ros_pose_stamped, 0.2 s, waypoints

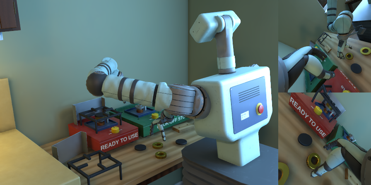R 427 21 60, 3 1 -100, 100 0 3, 80, tips 13 -8 104, 19 83 106, 5 87 105. L 515 112 253, -1 -3 -100, 13 99 -3, 50, tips 13 -8 104, 20 -71 105, 6 -71 106. Base. Camera -661 1021 724, 74 -61 -28, -64 -76 -4
right_pose: {position: {x: 0.4268, y: 0.0209, z: 0.0599}, orientation: {x: 0.708, y: 0.706, z: 0.012, w: 0.007}}
right_gripper: {position: 0.0799}
right_thumb: {thumb_x: 0.0129, thumb_y: -0.0076, thumb_z: 0.1039}
right_index: {index_x: 0.0194, index_y: 0.0831, index_z: 0.1062}
right_middle: {middle_x: 0.0051, middle_y: 0.0867, middle_z: 0.1049}
left_pose: {position: {x: 0.5154, y: 0.1121, z: 0.2534}, orientation: {x: -0.066, y: -0.998, z: 0.016, w: 0.002}}
left_gripper: {position: 0.0502}
left_thumb: {thumb_x: 0.0130, thumb_y: -0.0082, thumb_z: 0.1045}
left_index: {index_x: 0.0200, index_y: -0.0706, index_z: 0.1054}
left_middle: {middle_x: 0.0056, middle_y: -0.0713, middle_z: 0.1055}
base: {forward: 0.0000, left: 0.0000, turn_left: 0.000}

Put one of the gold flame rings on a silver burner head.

right_pose: {position: {x: 0.4267, y: 0.0207, z: 0.0583}, orientation: {x: 0.708, y: 0.706, z: 0.012, w: 0.007}}
right_gripper: {position: 0.0753}
right_thumb: {thumb_x: 0.0128, thumb_y: -0.0026, thumb_z: 0.1039}
right_index: {index_x: 0.0204, index_y: 0.0851, index_z: 0.1052}
right_middle: {middle_x: 0.0051, middle_y: 0.0827, middle_z: 0.1049}
left_pose: {position: {x: 0.5152, y: 0.1120, z: 0.2535}, orientation: {x: -0.066, y: -0.998, z: 0.016, w: 0.002}}
left_gripper: {position: 0.0501}
left_thumb: {thumb_x: 0.0130, thumb_y: -0.0083, thumb_z: 0.1045}
left_index: {index_x: 0.0199, index_y: -0.0708, index_z: 0.1054}
left_middle: {middle_x: 0.0056, middle_y: -0.0711, middle_z: 0.1055}
base: {forward: 0.0000, left: 0.0001, turn_left: 0.000}
